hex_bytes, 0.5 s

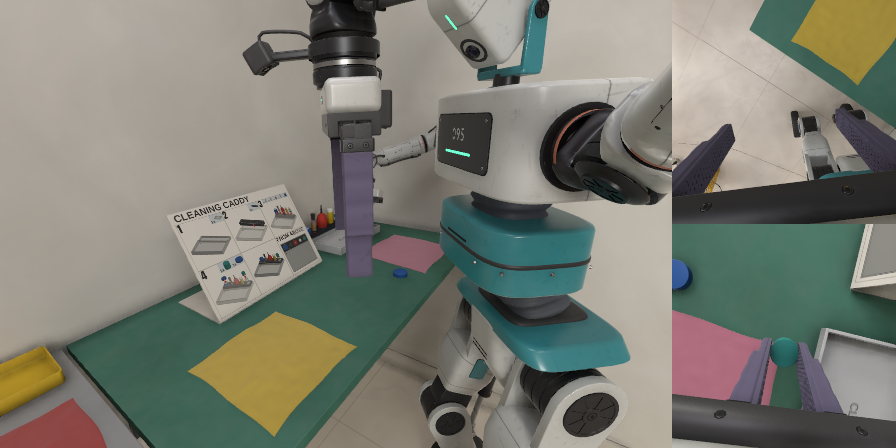R 68 403 1075, -13 96 -23, -86 0 50, 31. L 11 135 351, 0 100 0, -8 0 100, 128. Base. Camera 480, -1 32 95, 100 5 0

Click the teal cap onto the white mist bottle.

499C235B06CE7F5C79FFF800800800800800800000800800800
